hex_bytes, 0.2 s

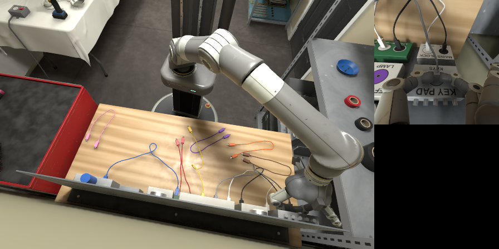R 356 649 27, -2 91 -42, 99 -3 -12, 6, tips 0 -16 157, 30 123 158, 0 13 159, -30 126 155. Base. Camera 1666, 3 89 46, 100 -3 0

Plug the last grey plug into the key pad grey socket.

800800800800800800FFF8007328808007DE80980093F8E6800800800800800800
